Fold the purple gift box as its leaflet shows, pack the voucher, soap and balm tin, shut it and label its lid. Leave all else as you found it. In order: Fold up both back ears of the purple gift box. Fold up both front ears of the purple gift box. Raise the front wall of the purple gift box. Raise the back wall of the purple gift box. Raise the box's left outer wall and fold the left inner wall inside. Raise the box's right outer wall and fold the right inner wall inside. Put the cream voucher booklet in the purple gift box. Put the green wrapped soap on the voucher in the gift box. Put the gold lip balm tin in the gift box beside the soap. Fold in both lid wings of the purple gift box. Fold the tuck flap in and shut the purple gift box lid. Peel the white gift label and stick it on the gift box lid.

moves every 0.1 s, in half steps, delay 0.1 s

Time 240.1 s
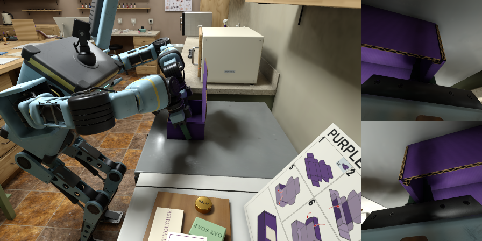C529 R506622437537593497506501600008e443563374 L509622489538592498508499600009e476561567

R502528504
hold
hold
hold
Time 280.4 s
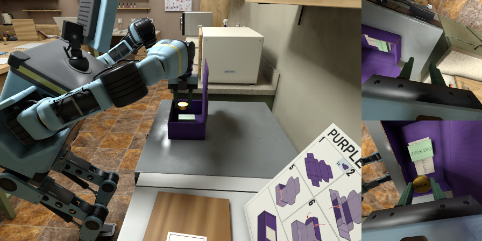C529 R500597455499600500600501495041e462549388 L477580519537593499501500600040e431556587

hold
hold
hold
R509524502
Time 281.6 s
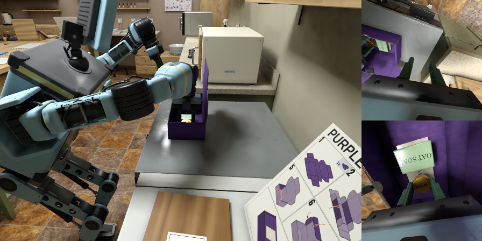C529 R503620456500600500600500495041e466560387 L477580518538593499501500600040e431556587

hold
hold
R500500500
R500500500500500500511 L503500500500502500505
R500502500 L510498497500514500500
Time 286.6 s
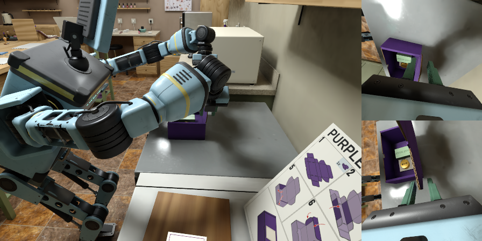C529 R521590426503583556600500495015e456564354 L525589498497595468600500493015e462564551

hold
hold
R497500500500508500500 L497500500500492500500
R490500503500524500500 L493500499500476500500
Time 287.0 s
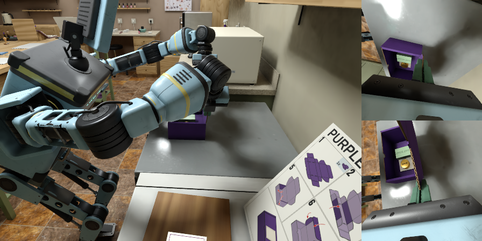C529 R521590426504583556600501492002e456564354 L525589498498595468600500495002e462564552

R485500503500534500500 L487500500500466500500
R485500503500536500500 L484500498500462500500
R486500505500538500500 L485500496499462502500
R485500506500538500500 L485500496499462502500
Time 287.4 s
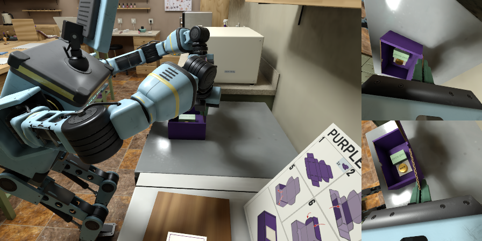C529 R517590427519583553594500466002e451562347 L522589498508595469598500522002e459565558

R487500507500538500500 L487500495499462502500e486490522
R487500507500538500500 L487500495500462500500
R487500510500536500500 L488500493500464500500
R487498510500536500500e489470501 L488500493499464502500
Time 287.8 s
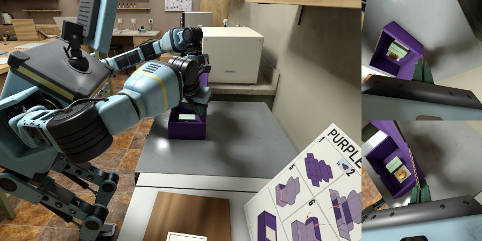C529 R514590428533583546581500441002e447558344 L519589497516594472588499548002e457563563

R489498511499538502500 L489500491499462502500
R490500513500538500500 L489500491500462503500
R490500513500536500500 L490500490502462501500
R491500511500536500500e511492519 L489500489500462500500
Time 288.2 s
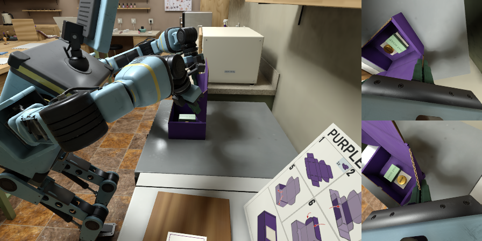C529 R512590431544583535562500421002e446552346 L516589495523595477570500571002e456561564

R492500514500538500500 L489500489500464500500
R493500515500538500500 L491500488500464500500
R493498515499538502500e520492533 L493500487499464502500
R495500513499538502500e523498536 L494500488499462502500e502480484
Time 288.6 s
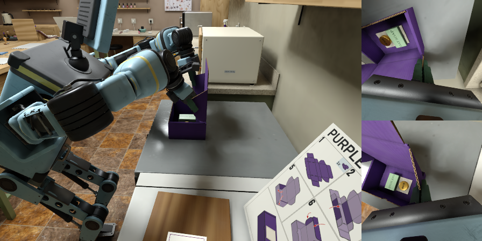C529 R510590434552583521537500407002e449550352 L514589492529594484548500588002e456559562

R496502515500536500500 L495500486502462501500
R498500516500536500500 L495500486500462500500
R498500516500538500500e519486548 L495500486500464500500
R498500516500538500500e524500547 L497500485500464500500
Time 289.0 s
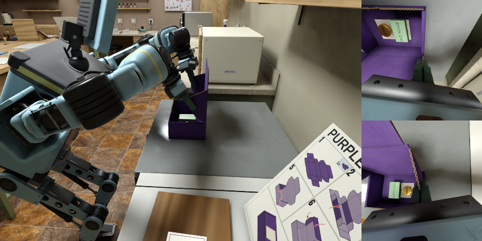C529 R509590437556583505510500400002e453547361 L513589489532595493522500598002e457555558

R499500514499536502500e523500548 L498500486500462500500
R502500514499536502500 L498500486500462500500
R497504513501530493500 L496504489499472492500
R489510507499514479500 L490510497499486479500
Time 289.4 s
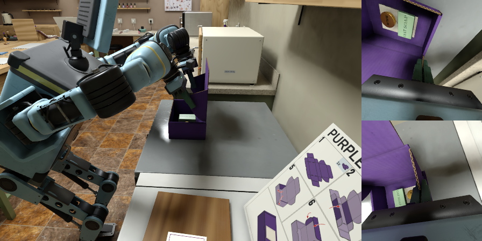C529 R509590440557582491484501401002e457546370 L513589486534594501496500600002e458553553

R483514502498504470500 L483514502498496470500
R484516500497500468500 L480516502497500468500
R486518499497500468500 L483518502499500466500
R487518500497502468500 L484520500499498466500e486504527
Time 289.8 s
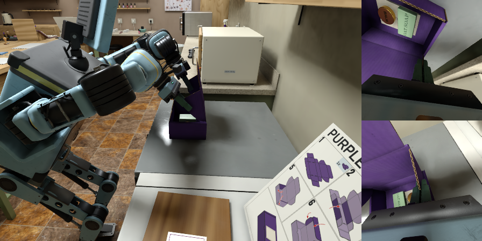C529 R506594441575565490484503401002e457546369 L509592486556583500496503600002e455555561

R487520500497502468500e505498519 L486520502499498466500
R487520500496502466500 L486522502499500466500
R489520501497502468500 L488522503499500466500
R492522501498502470500 L490522503499498469500
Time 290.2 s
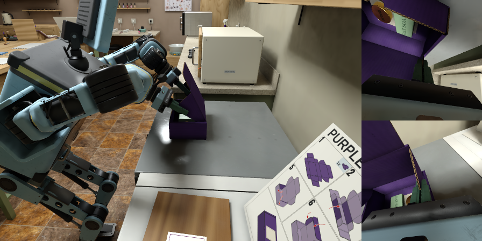C529 R503598441589544489484506401002e459548374 L506596487575566498497506600002e453557565

R494518498494496478500 L493520502503504477500
R496514492489486491500 L497516508509514489500
R498510493488486499500 L498510509511514496500
R498506496493492502500 L499508504
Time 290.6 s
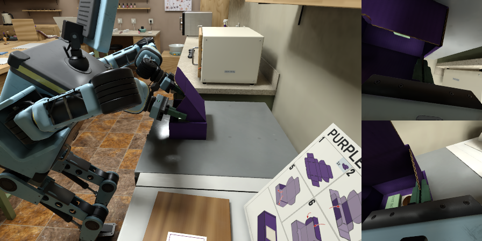C529 R502601440594533494493502400002e459549374 L505599488583556495505502600002e452560568

L499506502502502504500
L500506500
hold
hold
L496496505502504504540
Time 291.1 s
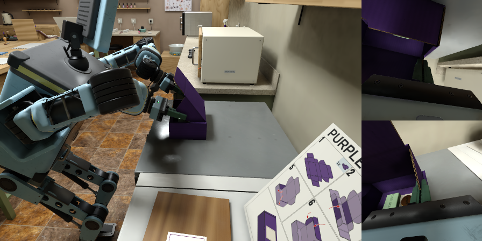C529 R502601439594533495494501400002e459549373 L505599488583556495506501600002e452560568

L491484511503510505540
L478466508509518507540e470474525
L468454505517526511534
L466442501520530513500e470476522
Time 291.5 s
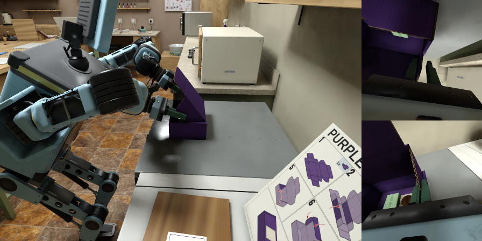C529 R502601440594533495494501400002e459549373 L502594489580559490516496599038e447556573

L468430503519530515500e474486523
L474424505520530513500e483492515
L479420501520530513500e496494502
L487422497520530513500e503490492
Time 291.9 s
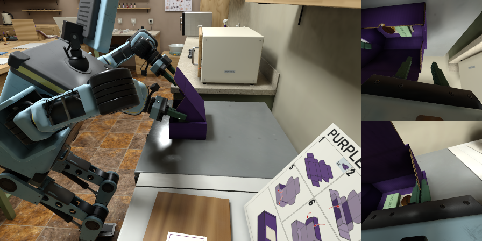C529 R502601440594533495494501400002e459549373 L495579490571568483538484591050e443553576

L494426495520530513500e506480482
L502434491521530512500
L509442489520530510500
L515454487519530512500
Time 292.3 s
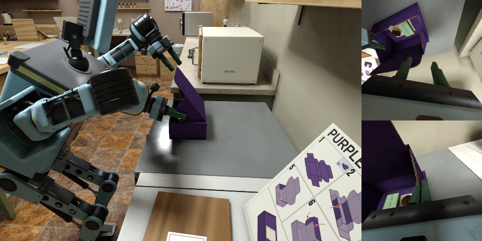C529 R502601440594533495494501400002e459549373 L494563489560578479559475577050e445548570

L522462484519530512500
L528472481521530512500
L530482478521530512500
L533496477520530510500
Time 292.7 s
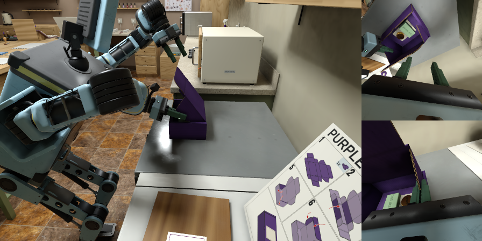C529 R502601440594533495494501400002e459549373 L499556485547586479577472557050e450544560

L534504479520530510500
L534512479520528510500
L534518476520528510500
L532524479520530510500e518494448
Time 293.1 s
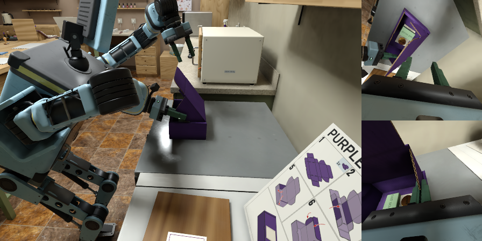C529 R502601440594533495494501400002e459549373 L505557481536591482589472537050e454544552

L526526483520530510500e511490453
L517526488520530510500e510494457
L507526491520530510500
L498524496520530510500
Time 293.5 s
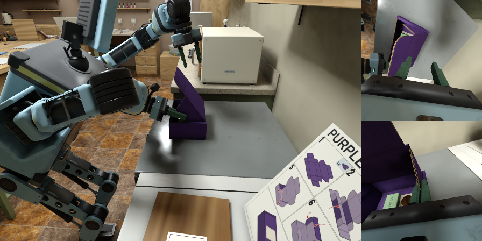C529 R502601440594533495494501400002e459549373 L511563477524597491597477508050e458543539

L486518502520526510500
L471516505512516507500
L458518505
L458526505502500501500
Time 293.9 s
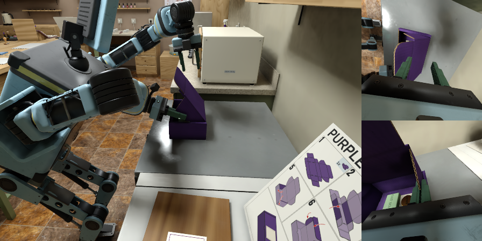C529 R502601440594533495494501400002e459549373 L506567477517599498598483490050e459544540

L466536504500500503500
L476546502501500508500e502516520
L486552502501500511500
L497552500501500511500
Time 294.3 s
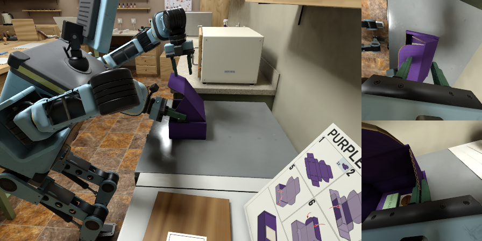C529 R502601440595532495495501400002e459549373 L500574478514599499599486490050e459547544

L507550501502500514500
L516546500502500514500
L523544500501500511500
L528538499501500508500
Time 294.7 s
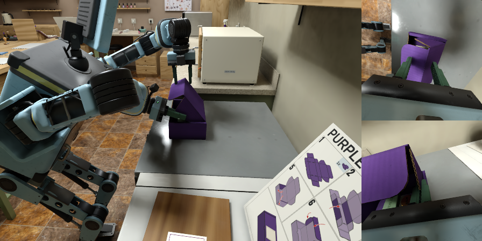C529 R502601440595532495495501400002e459549373 L501583478505600500599495490050e462552542

L531530499501500508500
L522520497
hold
L506506499
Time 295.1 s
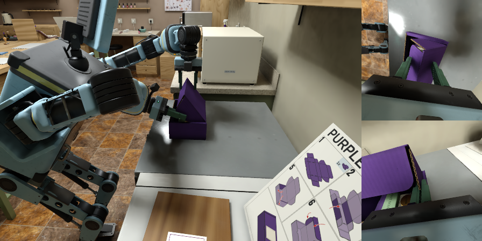C529 R502601439594533494493500400002e459549373 L506587477499600500599501490051e463554539

L506504499498498499497
hold
hold
L503504500501500498500
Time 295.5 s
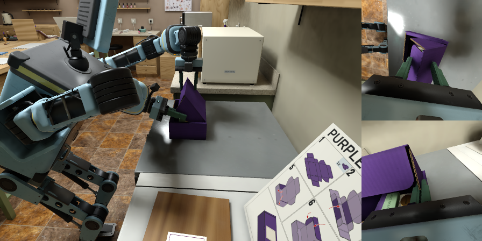C529 R502601439594533494493500400002e459549373 L506588477499600500600501490048e463555539

R500504500502500501528
R500500500501500493500e501494506 L502508497501498496500
R496496499500498487500 L502510491498496493500
R482496501500498497500 L501510493499498494503
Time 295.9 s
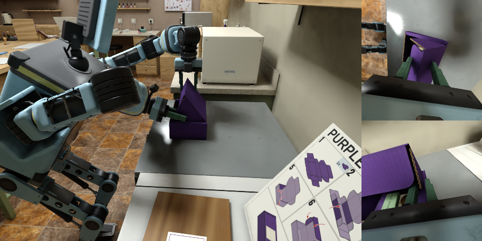C529 R502600439596528494494500400030e459548375 L506588477503600500600497491048e463555539

R466502501500500516500
R458504502502500524500 L504506498498498496500
R457504500502500527500 L506508499499498492497
R473500479502500530500 L502512501500500487500
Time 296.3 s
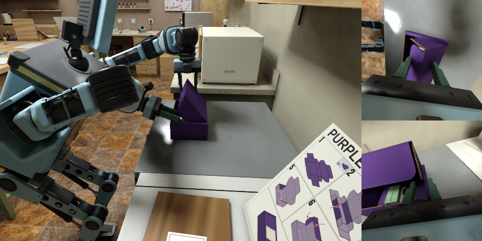C529 R493601439591542494494500400030e458547373 L506589476507600500599493492050e463555540

R490496454503500532500 L494518501498500483500e493496525
R502488433503500532500e462520399 L492522501499500479500
R508482425503500532500e460540392 L489524501498500473500
R513474419503500532500e452538402 L489528501499498472500
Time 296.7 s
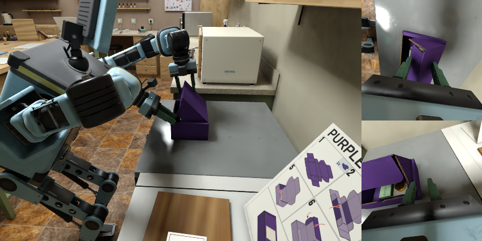C529 R493598427578563495494500400030e451551353 L504592476523597498597477492049e461554547

R512466423503500532500e447520418 L489530501498498470500
R509462433501500534500e462520445 L492532501499500469500
R503462447501500534500e476516466 L492532501498500470500
R501462453501500534500e480502480 L493528502498500473500
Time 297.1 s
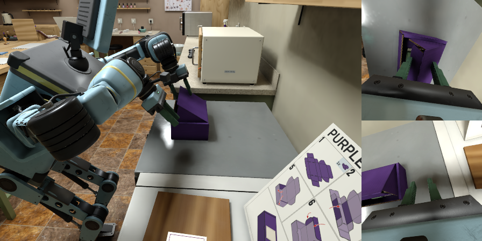C529 R494591413560580496494500400030e442555340 L501598476545589497589455493050e459556554

R500462457503500532500e483492486 L496524502497500478500
R500476474502500520500 L499514502500500487500
hold
R501500498499500502500 L502504501
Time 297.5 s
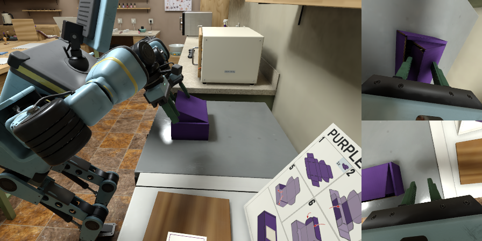C529 R494585407547588498494501400030e440554338 L500600476555584496583445493049e458557556

hold
hold
hold
L461500505500500503536
L424498507501500506500
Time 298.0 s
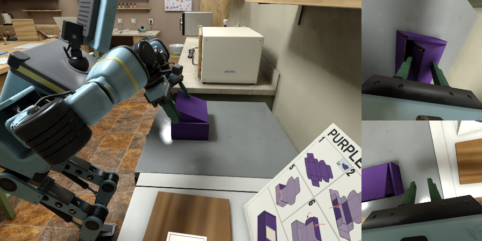C529 R494585406547588497494500400030e440554338 L500600477554584496584445493050e458557557

R499500502 L436504504499500507500
L470516502501500508500
L486526502501500511500
L486536502502500514500
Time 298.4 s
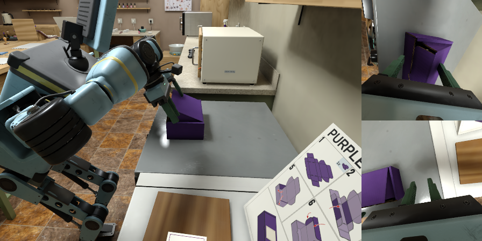C529 R494585407547588497494500400030e440554338 L489601478551586496586449493086e457556558

L489538501502500514500
L492536501501500511500
L497532500501500508500e504510498
L499528502
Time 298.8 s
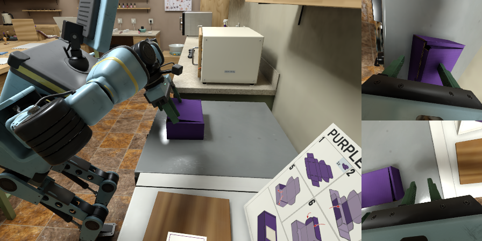C529 R494585407547588497494500400030e440554338 L486609478543590497590457493086e459560557

L500516500
L499508502
L500494500
L500474500
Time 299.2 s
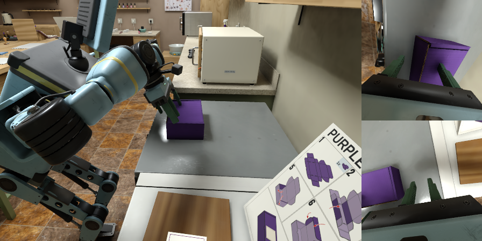C529 R494585407547588497494500400030e440554338 L486611478543590497590457493086e459560557

L500442500499500507500
L498424499500500510500
L498446499501500508500
hold
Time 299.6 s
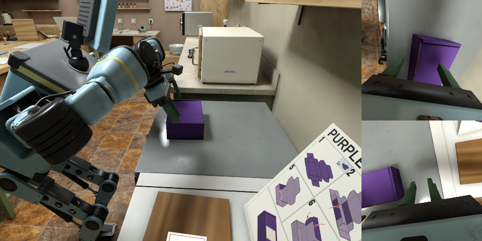C529 R494585407547588497494500400030e440554338 L486599478538592497592462493086e457555556

hold
hold
hold
L500500500
B500501496
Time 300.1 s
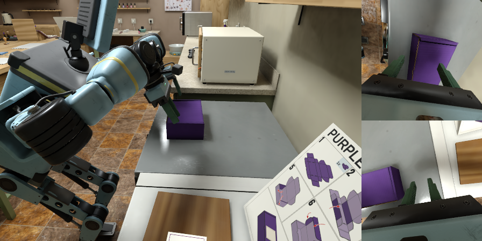C529 R494585407547588497494500400030e440554338 L486598478537593497592462493086e457555556

B498503485
B496507469
B494510454
B493512442
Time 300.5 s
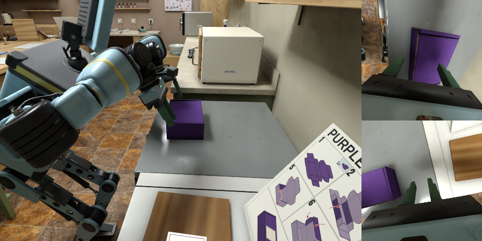C529 R488585398546588493486500401030e428554335 L486598470537593494591463485086e464555551

B492514434
B492515430
B492514431
B493513437
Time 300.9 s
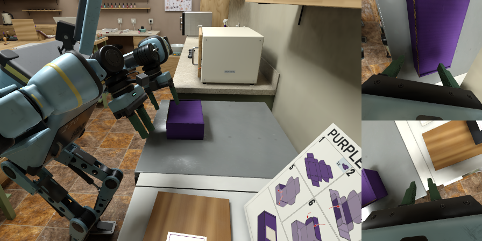C529 R470585381544588484466500406030e398554331 L483598452535593487586463467086e477555535

B494511447
B495508459
B497505474
hold
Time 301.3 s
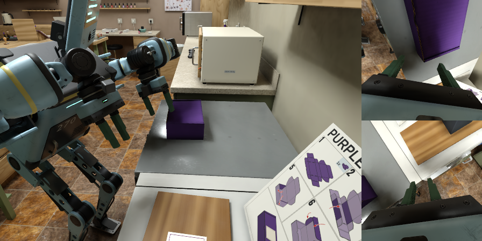C529 R458585372542588479455500411030e382554331 L479598441533593483582463456086e483555525

hold
hold
hold
hold
